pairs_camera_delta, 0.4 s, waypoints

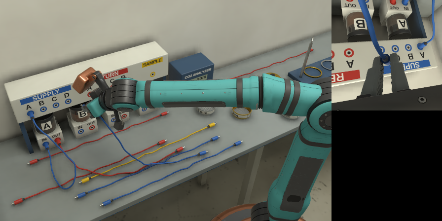R -258 -12 1203, -65 14 74, -58 54 -61, 12. Camera 1056, 1 -74 -67

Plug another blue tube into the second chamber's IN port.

position x=-33 y=+98 z=+131 rotation rx=-0.3 ry=+16.4 rz=+14.5 grip=-12
